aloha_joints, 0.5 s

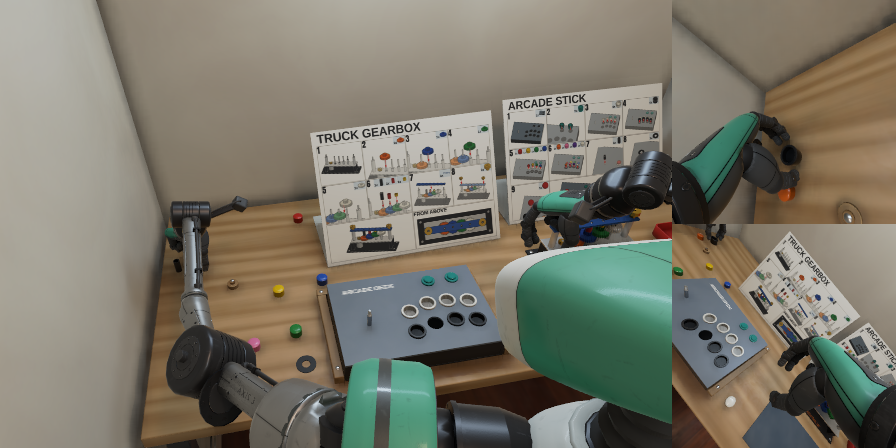R joints 117 47 -97 111 -93 60 -149, 499 -57 205, 0 0 -100, 79 61 0, 40, tips 15 19 124, 24 74 125, 6 74 125, -10 40 66, -22 39 59. L joints 56 53 -21 50 38 -63 19, 595 632 32, -1 0 -100, -80 -60 1, 47, tips 15 -16 124, 24 -78 125, 6 -78 125, -10 -41 66, -21 -39 60. Torso joints 239. Base. Camera -183 212 789, 77 11 -63, 12 -99 -2
[0.978, 0.918, -0.375, 0.875, 0.669, -1.098, 0.334, 0.49, 0.015, -0.016, 0.124, 0.024, -0.078, 0.125, 0.006, -0.078, 0.125, -0.010, -0.041, 0.066, -0.021, -0.039, 0.060, 2.045, 0.819, -1.687, 1.945, -1.619, 1.041, -2.606, 0.41, 0.015, 0.019, 0.124, 0.024, 0.074, 0.125, 0.006, 0.074, 0.125, -0.010, 0.040, 0.066, -0.022, 0.039, 0.059, 0.239, 0.000, 0.000, 0.000]

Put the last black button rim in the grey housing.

[0.962, 0.897, -0.377, 0.838, 0.663, -1.051, 0.330, 0.49, 0.015, -0.015, 0.124, 0.024, -0.078, 0.125, 0.006, -0.078, 0.126, -0.010, -0.041, 0.066, -0.021, -0.039, 0.059, 2.044, 0.817, -1.687, 1.942, -1.618, 1.041, -2.607, 0.42, 0.015, 0.019, 0.124, 0.024, 0.074, 0.125, 0.006, 0.075, 0.125, -0.010, 0.040, 0.065, -0.021, 0.039, 0.059, 0.239, 0.000, 0.000, 0.000]
